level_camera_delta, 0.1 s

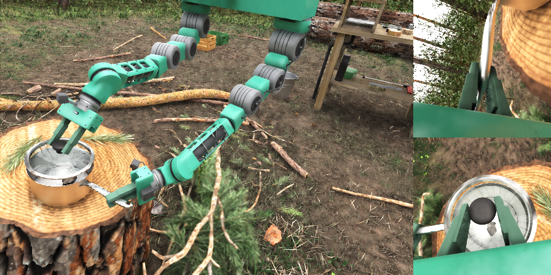R -387 468 608, -44 64 -63, -89 -20 41, 40. L -240 579 521, -79 4 -61, -2 100 10, 13. Camera 1252, 4 55 84, 100 -7 0

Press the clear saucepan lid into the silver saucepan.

R499498500500500500490 L498500500500500499495
